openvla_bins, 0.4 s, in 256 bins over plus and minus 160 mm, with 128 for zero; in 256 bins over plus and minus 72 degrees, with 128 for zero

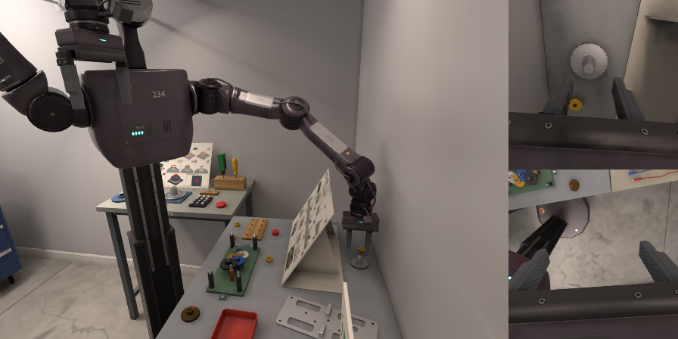R -297 -137 545, 5 95 30, -29 30 -91, 110. L 357 264 946, 4 95 30, -97 -3 23, 47. Base. Camera 622, -5 -95 -30

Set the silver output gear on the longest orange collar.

128 128 128 128 128 128 255 128 129 129 128 128 128 108 128 128 128
